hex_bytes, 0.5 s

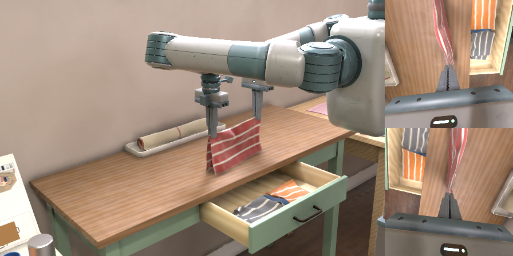R 240 607 1769, 0 100 0, -71 0 71, 3. L 49 607 1582, 0 100 0, 69 0 -72, 2. Base. Camera 1622, -1 34 94, 100 4 0

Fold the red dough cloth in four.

8A04876A97F47FF8F5F66770A976A781A8038B7FCB800800800
